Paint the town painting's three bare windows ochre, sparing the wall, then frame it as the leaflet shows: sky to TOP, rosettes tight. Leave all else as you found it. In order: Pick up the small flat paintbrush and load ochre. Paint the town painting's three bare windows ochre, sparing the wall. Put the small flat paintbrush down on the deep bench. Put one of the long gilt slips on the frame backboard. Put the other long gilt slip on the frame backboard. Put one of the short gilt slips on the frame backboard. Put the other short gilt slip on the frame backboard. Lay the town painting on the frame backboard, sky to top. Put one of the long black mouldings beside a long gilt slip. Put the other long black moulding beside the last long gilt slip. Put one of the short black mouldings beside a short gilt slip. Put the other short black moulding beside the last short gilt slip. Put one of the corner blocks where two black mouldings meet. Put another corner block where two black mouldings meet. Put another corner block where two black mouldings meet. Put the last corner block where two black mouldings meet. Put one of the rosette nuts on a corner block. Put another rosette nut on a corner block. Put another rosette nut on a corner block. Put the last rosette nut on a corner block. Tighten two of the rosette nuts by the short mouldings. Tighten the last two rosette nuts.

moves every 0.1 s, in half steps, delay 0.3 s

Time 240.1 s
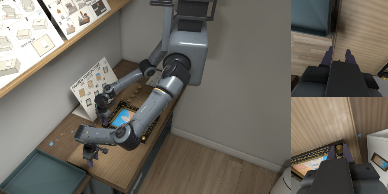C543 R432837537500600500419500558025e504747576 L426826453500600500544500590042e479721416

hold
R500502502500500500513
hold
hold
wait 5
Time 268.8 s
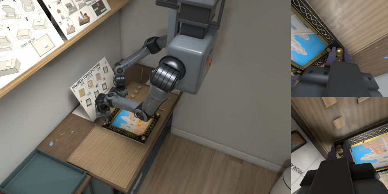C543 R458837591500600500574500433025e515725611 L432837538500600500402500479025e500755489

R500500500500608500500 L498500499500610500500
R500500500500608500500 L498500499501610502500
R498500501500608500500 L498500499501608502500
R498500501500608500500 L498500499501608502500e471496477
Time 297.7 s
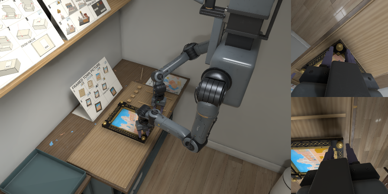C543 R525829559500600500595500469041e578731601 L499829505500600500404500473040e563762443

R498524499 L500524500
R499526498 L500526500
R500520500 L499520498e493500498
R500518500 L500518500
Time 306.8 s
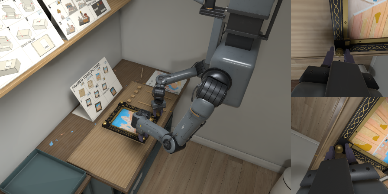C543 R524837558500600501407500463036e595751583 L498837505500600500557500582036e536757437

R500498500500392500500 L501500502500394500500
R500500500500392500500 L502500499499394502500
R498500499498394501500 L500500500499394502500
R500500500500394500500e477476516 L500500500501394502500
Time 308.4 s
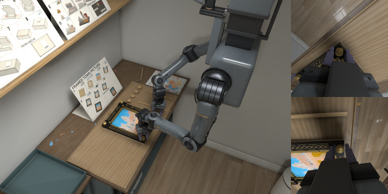C543 R525837558500600500595500469036e577733598 L499837505500600500404500472036e562762444

hold
hold
hold
R498500501500526500500 L500500500500524500500
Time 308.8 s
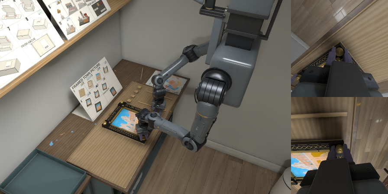C543 R525837558500600500595500469025e577733598 L499837505500600500404500472025e562762444

R498500501500570500500 L500500500500568500500
R498500499500598500500e528530487 L500500500500598500500e479500483
R498500499500606500500 L500500500500606500500
R498500499500608500500 L500500500500608500500
R498500499500610500500 L498500501500608500500
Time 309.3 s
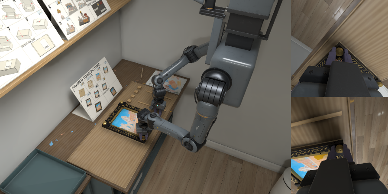C543 R525837558500600500579500439025e581736597 L499837505500600500400500507025e560762441

R498500499501610502500 L498500501500608500500
R498500499501608502500 L498500501500606500500e457494493
R498500499501608502500 L498500501500606500500
R497500497500608500500e529530468 L498500501500608500500
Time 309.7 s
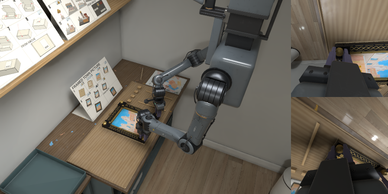C543 R525837558501600500508500400025e586742593 L499837505500600500438500578025e554761439

R497500497500608500500 L498500501500608500500
R497500497500608500500 L498500501500606500500
R497498497500608500500 L498500501500606500500
R497500497501608502500 L498500501500606500500
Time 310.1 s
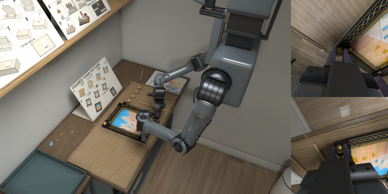C543 R525837559500600500440500420025e591747589 L499837505500600500506500600025e546760438

R497500497501608502500e531528453 L498500501500606500500
R497498497498608501500 L498500501501606502500
R497498497499606502500 L498500501501606502500
R497500497501606502500 L498500501500606500500
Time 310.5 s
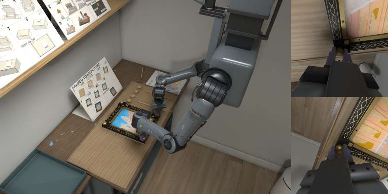C543 R525837559500600501400500491025e597753581 L499837505500600500578500563025e534756436

R497500497500608500500 L498500501500606500500
R497500497498608501500 L498500501500608500500
R497500497499608502500 L498500501500608500500
R497500497501608502500 L498500501500608500500
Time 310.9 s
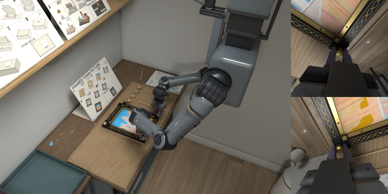C543 R525837559500600501433500574025e605759567 L499837505500600500597500476025e519748435

R497500497500608500500 L498500501500606500500
R497498497498608501500 L498500501500606500500
R497498497499608502500 L498500501501608502500
R497498497499608502500 L498500501501608502500
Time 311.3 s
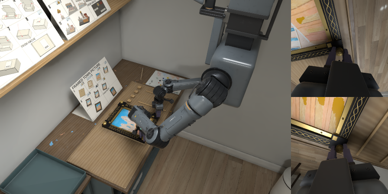C543 R525837559500600501499499600025e609761560 L499837505501600500556500417025e513744435

R497498497499606502500 L498500501500606500500
R497498497500606500500 L498500501500606500500
R497498497500608500500 L498500501500608500500
R497500497501608502500 L498500501500608500500
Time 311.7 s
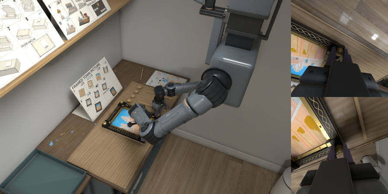C543 R525837559500600500574499567025e612762554 L499837505500600500476500403025e506738437

R497500497501608502500 L498500501500606500500
R498498499499608502500 L498500501500606500500
R498498499499582502500 L498500501500582500500
R498498499500538500500 L498500501500540500500
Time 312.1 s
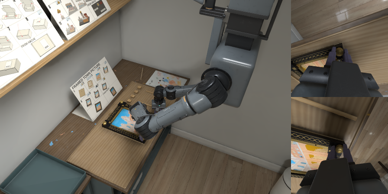C543 R525837559501600501598500481025e611762547 L499837505500600500408500461025e499730441

hold
hold
hold
hold
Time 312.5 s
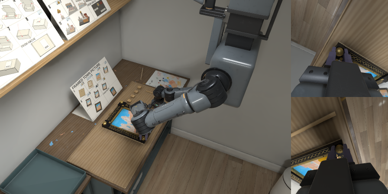C543 R525837559500600500578500438025e610761544 L499837505500600500400500508025e497727443

R498498499500500500511 L498500501500498500511
hold
hold
hold
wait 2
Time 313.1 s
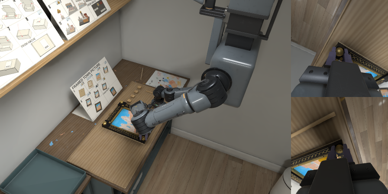C543 R525837558500600500578500438030e610761544 L499837505500600500400500508026e497727443

R500502500500476500500 L502500499500476500500
R500502500500430500500 L502500499500432500500
R502500499500402500500 L502500499500402500500
R502500499500394500500 L500500500500394500500
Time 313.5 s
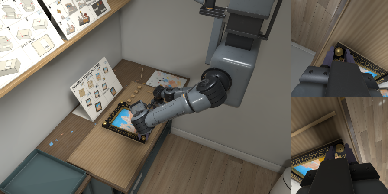C543 R524837558500600500578500438036e609761544 L498837505500600500400500508036e497727443

R500500500498392501500 L498500501500392500500
R498500501498392501500 L499500498500392500500
R500500500500394500500e501500529 L500500500501392502500
R500500500500394500500 L500502500498392501500
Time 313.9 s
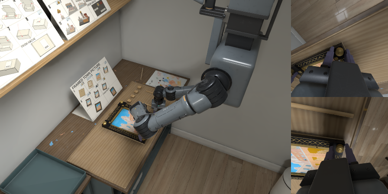C543 R525837558500600501600500499036e612762548 L499837505500600500416500446036e501732440

R501500502500394500500 L501502502500394500500
R500500500498394501500 L500500500500394500500
R500500500498394499500 L499500498500394500500
R500500500499394498500 L500500500500392500500
